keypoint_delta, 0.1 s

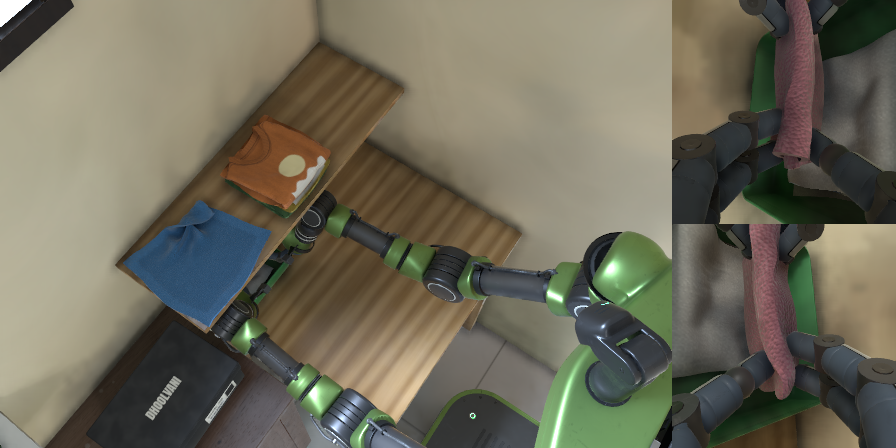R -263 1605 714, -88 48 -3, -46 -82 33, 7, tips 0 -14 146, 12 9 148, -12 11 147. L -318 1605 639, -26 48 84, 46 82 -33, 6, tips 0 17 145, 12 -6 147, -12 -6 147. Base. Camera 2493, -4 90 44, 100 4 0

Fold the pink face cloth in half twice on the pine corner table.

R500499500482469514492477506t500515493i500487494m500489496 L500499500483469512493476505t500486494i500512494m500512494 B500500500
